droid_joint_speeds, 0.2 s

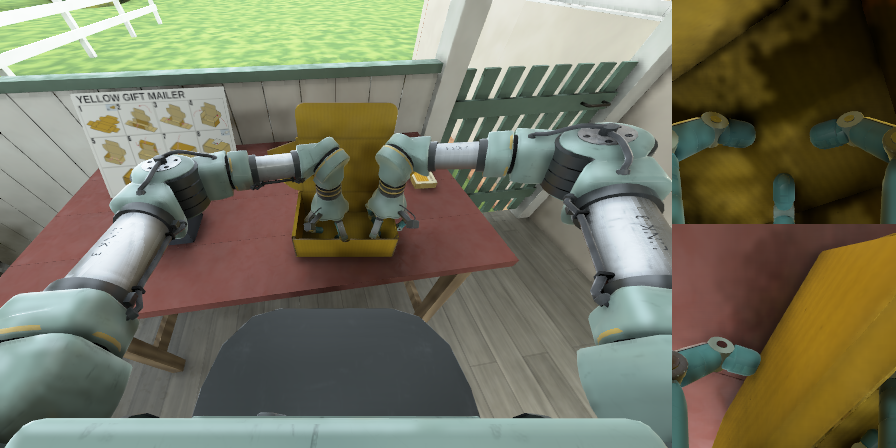R joints 95 28 -109 95 -112 86 131, 514 -125 10, 0 1 -100, 0 100 1, 32, tips 0 -28 131, 19 12 129, -19 12 129. L joints 83 14 -92 86 -128 102 131, 514 15 2, 1 -3 -100, -1 100 -3, 47, tips 0 30 132, 28 -16 132, -27 -16 133. Torso joints 258. Base. Head 0 49. Camera 98 3 512, 66 0 -75, 0 -100 0

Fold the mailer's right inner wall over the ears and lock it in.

[0.00, 0.00, 0.00, 0.00, 0.00, 0.00, 0.00, 0.77, 0.000, -0.005, 0.005, 0.007, 0.005, 0.006, -0.009, 0.003, 0.006, 0.00, 0.00, 0.00, 0.00, 0.00, 0.00, 0.00, 0.61, 0.000, 0.000, 0.000, 0.000, 0.000, 0.000, 0.000, 0.000, 0.000, 0.000, 0.000, 0.000, 0.00, 0.00, 0.00]
